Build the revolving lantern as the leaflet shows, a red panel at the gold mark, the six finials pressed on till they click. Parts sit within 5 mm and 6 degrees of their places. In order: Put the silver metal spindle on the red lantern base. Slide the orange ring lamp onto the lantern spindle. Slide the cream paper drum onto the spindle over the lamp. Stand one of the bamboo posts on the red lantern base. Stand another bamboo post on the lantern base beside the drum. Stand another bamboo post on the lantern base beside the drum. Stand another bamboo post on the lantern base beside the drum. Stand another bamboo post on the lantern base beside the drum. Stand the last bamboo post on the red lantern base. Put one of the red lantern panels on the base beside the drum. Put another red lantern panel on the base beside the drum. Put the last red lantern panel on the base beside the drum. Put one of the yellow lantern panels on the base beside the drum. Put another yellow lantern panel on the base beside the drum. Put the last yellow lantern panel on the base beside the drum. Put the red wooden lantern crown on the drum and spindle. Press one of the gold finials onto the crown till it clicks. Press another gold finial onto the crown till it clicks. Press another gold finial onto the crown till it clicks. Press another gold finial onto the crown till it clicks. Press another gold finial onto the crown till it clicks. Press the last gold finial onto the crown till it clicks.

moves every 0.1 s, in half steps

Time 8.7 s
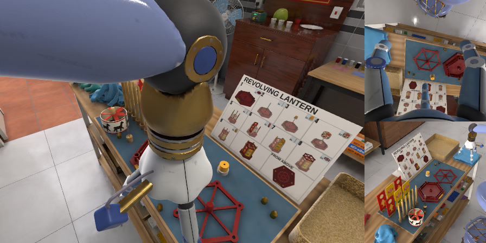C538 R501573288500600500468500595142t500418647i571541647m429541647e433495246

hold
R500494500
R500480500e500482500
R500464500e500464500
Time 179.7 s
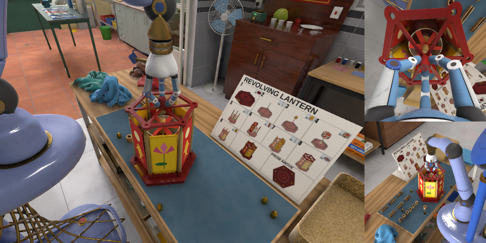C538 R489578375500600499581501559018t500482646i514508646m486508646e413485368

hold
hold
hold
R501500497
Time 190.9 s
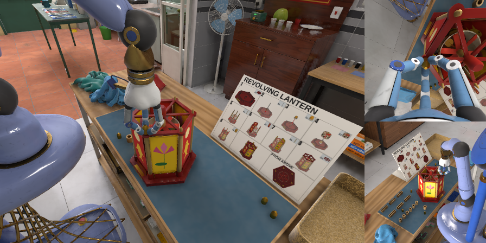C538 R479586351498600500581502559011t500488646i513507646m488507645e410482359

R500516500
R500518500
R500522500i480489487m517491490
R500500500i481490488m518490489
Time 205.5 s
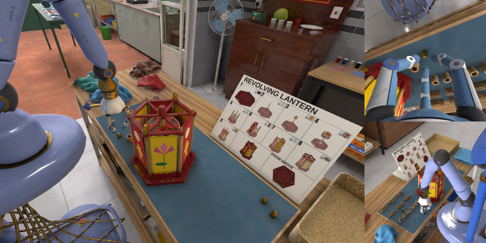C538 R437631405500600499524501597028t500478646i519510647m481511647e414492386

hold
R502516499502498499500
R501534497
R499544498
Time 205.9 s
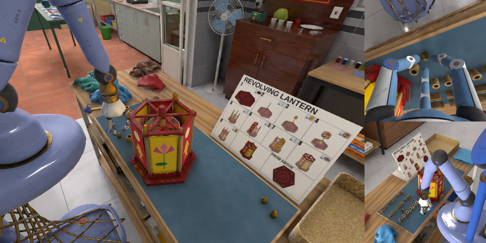C538 R438635405500600500523500597028t500478646i519510647m481511647e417494388

R500542500t500502500i497499500m503499500
R500532500t500505500i495498500m505498500
R500522500m504497500
R500510500t500505500i495497500m505497500
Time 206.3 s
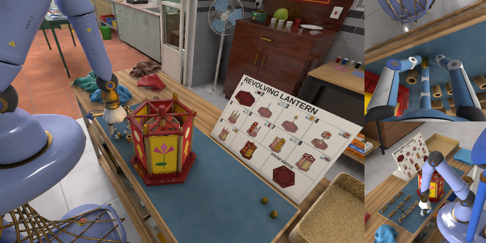C538 R438642405500600500523500597019t500483646i515509647m485509647e422499392

Rt500505500i495497500m505497500
Rt500505500i495497500m505497500
Rt500502499i496497498m504498498
Rt500508495i488493492m512493492
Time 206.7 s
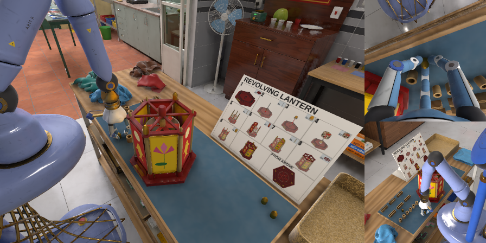C538 R438642405500600500523500597014t500485647i513507647m487507647e422499392

Rt500514492i481489487m519489487
Rt500516491i480489486m520489486
Ri481489488m519489488
Rm518489488
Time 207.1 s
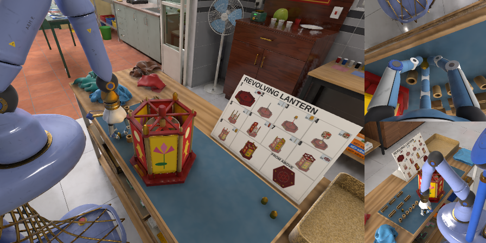C538 R438642405500600500523500597011t500486646i511506646m489507646e423500392

R500490500
R500480500
R499468498
R501454497
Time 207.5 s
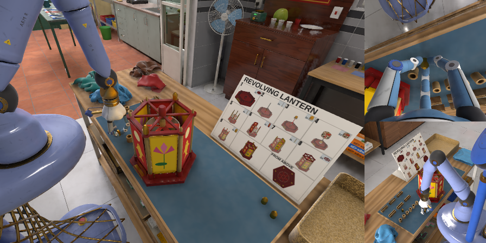C538 R438637405500600500523500597011t500486646i511507646m489507646e420497390

R507434489
R513418481500502500500
R521410466498504501500e443452434
R528410457e446458429
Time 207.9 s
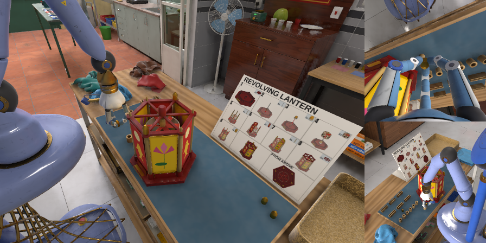C538 R441619400500600500525500597011t500486646i511506646m489507646e409486378

R533410454498502501500e453466427
R537410450498504501500m517488488
R535412451
R537414450498504501500
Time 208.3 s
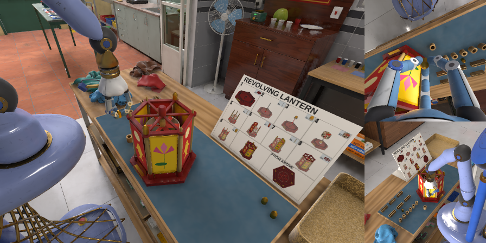C538 R448600390500600500527499596011t500486646i511506646m489507646e399480362

R540414449
R542418449498502501500
R547428443498502501500
R549442442498504501500
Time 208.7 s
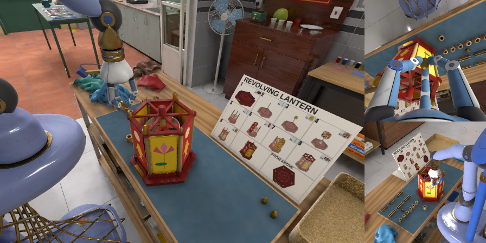C538 R458584378500600501528499596011t500486646i511506646m489507646e393478352

R545468450
R534490462
R520500479
Rt500511495i487492492m511491493
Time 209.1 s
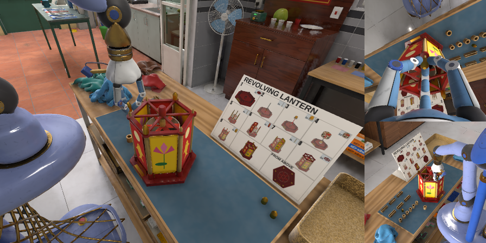C538 R464581372499600500529500596011t500486646i511506646m489507646e395479352

hold
hold
hold
hold
R501500502496500501500
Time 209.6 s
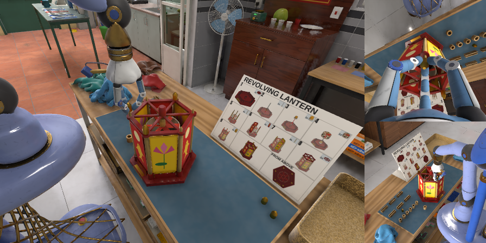C538 R464581372500600500529500596012t500485646i511506646m488506646e395479352

R503502501493500504500
R503506501
R500510500
R500510500
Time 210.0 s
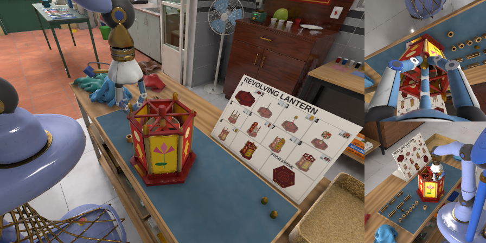C538 R464582372498600497529504596012t500485646i511506646m488506646e397479354

R500510500
R500512500
R499512498
R500512500
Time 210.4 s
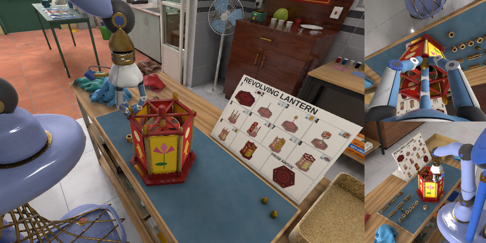C538 R464585372498600497529504596012t500485646i511506646m488506646e398479355

R500510500
R500510500
R500512500t500512493m513490492
R500516500t500514493i485491491m515489491
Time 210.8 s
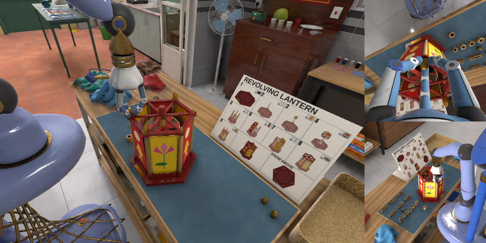C538 R464586372498600497529504596012t500485646i511506646m488506646e399479356

R500520500t500516492i484490490m516489490
R500522500t500516492i483490489m517488489
R500500500t500515492i482490488m519490488
hold
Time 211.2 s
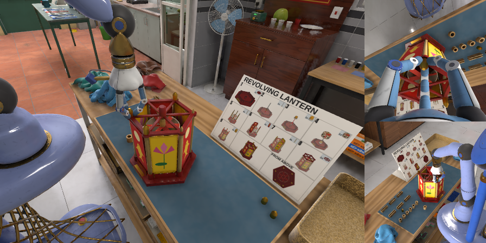C538 R464587372498600497529504595011t500485646i511506645m488506645e399479356

hold
hold
hold
hold
R498500501
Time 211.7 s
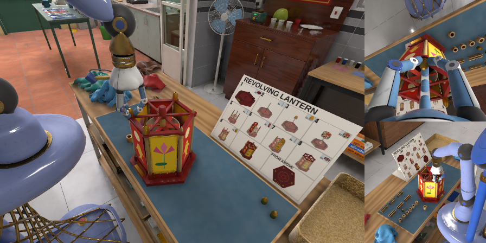C538 R464587372498600497529504595011t500485646i510506645m489506645e399479356

R498498501t500512494i486492492m514492492
Rt500504499i495497498m505497498
Rt500499500i501500500m499500500
Rt500499500i501501500m499501500
Rt500499499i501501499m499501499
Rt500498499i501501499m499501499
Rm498501500
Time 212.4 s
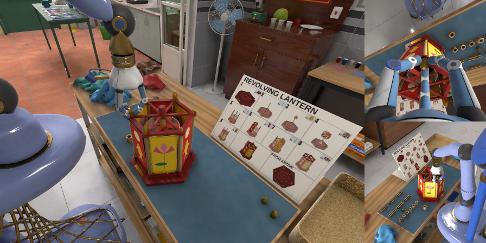C538 R464586372498600497529504596017t500481646i513507645m486507645e399479356

Ri501501500
R500498500t500498501i504503501m497502501
R500492500t500498501i505503501m496502501
R500484500m497502501
R500472500t500499500m498502501
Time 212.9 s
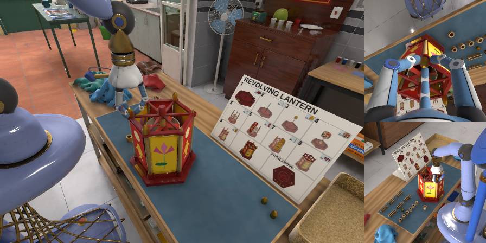C538 R464585372498600497529504596025t500479647i517510646m482510646e398479355

R501464502500502500500t500499500
R497464509498510501500m499501500
R493470523498520501500i501500501
R484494549497528499500
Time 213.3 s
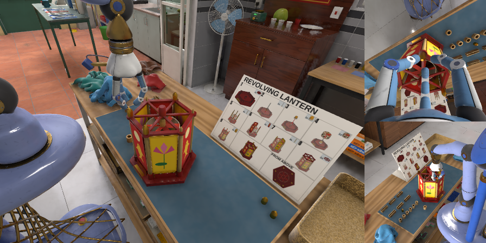C538 R463578374498600496536504593027t500478647i518511646m481511646e395479353

R477518573497534499500
R475536586497536499500
R476544588497534499500
R480550586497532499500
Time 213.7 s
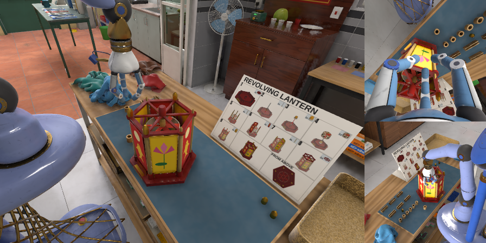C538 R458584391498600494559506581028t500478647i519511647m481511646e398480359

R486556587497532499500
R492562585497532499500
R497564583497532497500
R503566581499532496500
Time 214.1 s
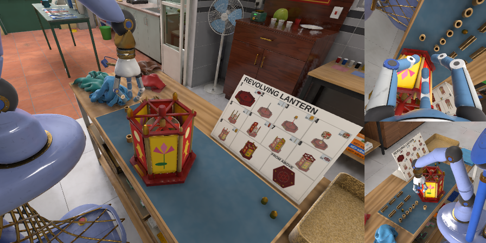C538 R455596409497600491576508564028t500478647i519511647m481511646e406484374

R507570580499532496500
R509570579499532496500
R509570579499532496500
R508568575499532496500
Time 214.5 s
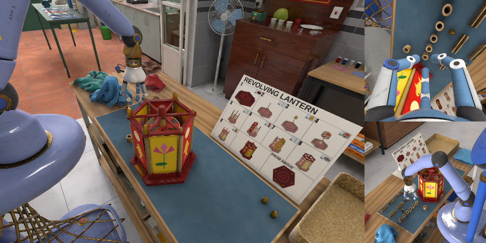C538 R456611426497599489589508544028t500478647i519511647m481511646e412494392

R508570577499532496500
R508568575499532496500
R508566571501530496500e507566567
R507550554501522496500
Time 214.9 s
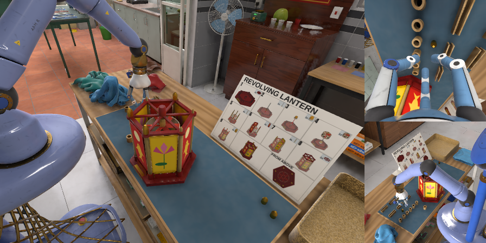C538 R458626442496599488597506522028t500478647i519511647m481511646e415509408

R505534536501514497500
R504518518501508497500
hold
hold
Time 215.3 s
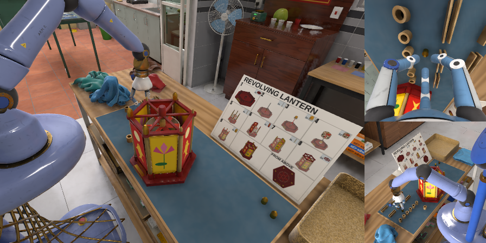C538 R458630447497599488599505515028t500478647i519511647m481511646e416514412

hold
R499508498502500499500
R499518496
R498528494
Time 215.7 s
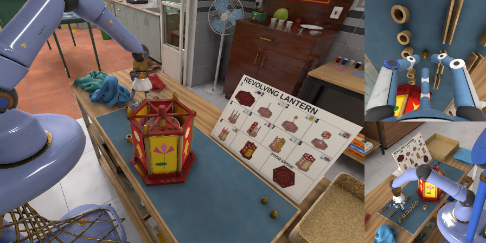C538 R458632446497599488599504515028t500478647i519511647m481511646e416514412

R499534496
R499534498
R499532498t500503500i497499500m502499500
R499526498t500505500i495497500m504498500
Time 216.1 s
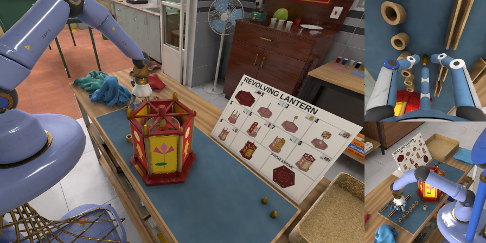C538 R458640446497599488599504515027t500479647i519511647m481511646e417518414

R499516498t500505500i495497500
R499508498t500505500i495497500m504498500
Rt500505500i495497500m504497500
R500500500t500505500i495497499m504497500
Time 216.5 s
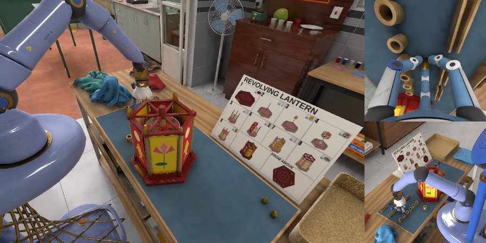C538 R458642445498599489599504515016t500485647i513507647m486509647e418520415

Rt500501499i497499498m501499499
Rt500507496i490495494m509495495
Rt500513493i483490490m516491490
Rt500516491i480488486m520489487
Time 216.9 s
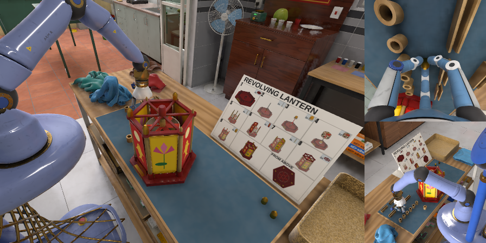C538 R458642445498599489599504515012t500486646i512507646m487508646e418520415

Ri480488487
R500498500i480489487
R500490500
R500480500i480491487m518488488
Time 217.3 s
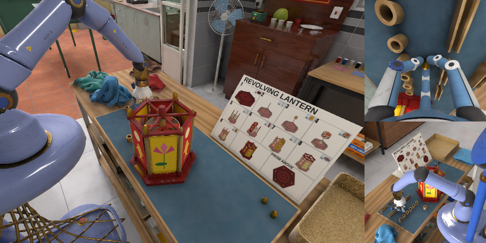C538 R458641446498599489599504515011t500487646i512505646m488509646e418519415

R500466500t500509496i485495492m512491493
R501454497
R504438486m512490493
R508424474t500510495
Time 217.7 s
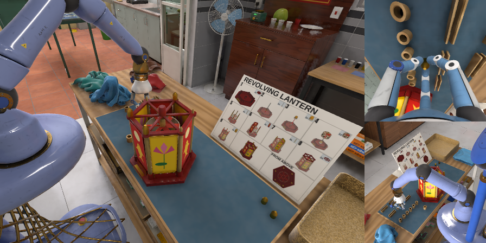C538 R458632445498599489599504515012t500487646i512505646m487508646e416513411

R514418458503500501500t500511494i484494491m514490492
R516420444t500513493i482493490m516490490
R520420437t500514493i481492489m518488489
R519422435500498500500t500515492i480491488m519488488
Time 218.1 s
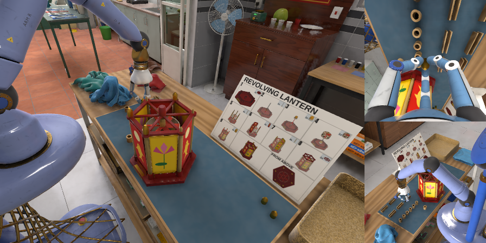C538 R461614434497600491599504515011t500487646i511506646m487508646e414500399

R521424434
R521424434500500500500
R523426434502500499500
R521426434
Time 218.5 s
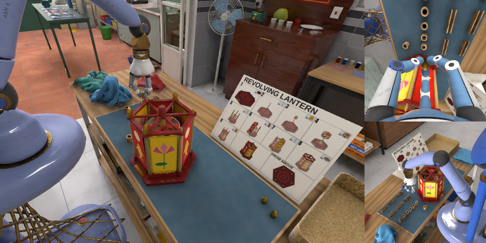C538 R466598420498600493599503516011t500487646i511506646m487508646e411490386

R522426432
R523430429500500500500
R522442426
R521456422
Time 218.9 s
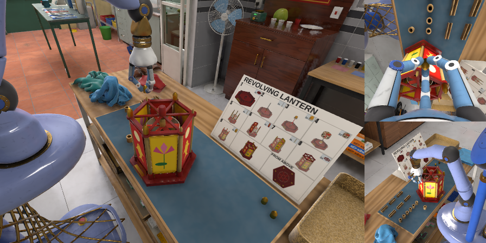C538 R471584405499600494599502517011t500487646i511506646m487508646e407484374

R516476438i480492488m518487488
R511492455
R505500477
R502500493
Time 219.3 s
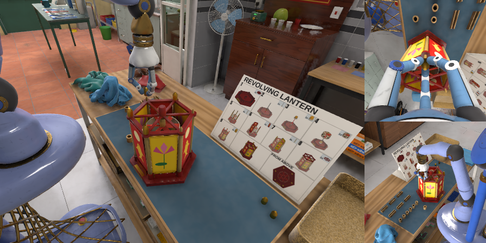C538 R473581395498600493599503517011t500487646i511506646m487508646e407483369

hold
hold
R500500500501500502500
R498502501
